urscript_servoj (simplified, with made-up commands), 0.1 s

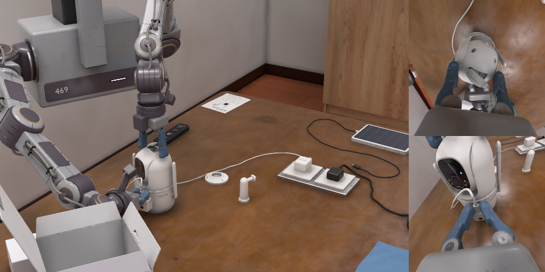R joints 77 11 59 41 -3 -88 61, 412 -17 76, -57 77 -28, 80 60 0, 10. L joints 147 -11 30 104 10 -43 -48, 368 43 169, -1 0 -100, 95 31 -1, 62. Torso joints 407. Base. Camera 1710 -517 889, -80 42 -43, 47 88 -2
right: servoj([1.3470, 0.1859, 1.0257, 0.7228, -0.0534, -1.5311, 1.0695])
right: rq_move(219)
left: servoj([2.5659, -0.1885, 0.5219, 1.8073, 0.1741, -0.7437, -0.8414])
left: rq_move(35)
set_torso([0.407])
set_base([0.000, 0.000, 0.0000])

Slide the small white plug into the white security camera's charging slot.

right: servoj([1.3514, 0.1909, 1.0103, 0.7604, -0.0548, -1.4950, 1.0664])
right: rq_move(236)
left: servoj([2.5665, -0.1931, 0.5215, 1.8232, 0.1771, -0.7255, -0.8401])
left: rq_move(46)
set_torso([0.405])
set_base([0.000, 0.000, 0.0003])
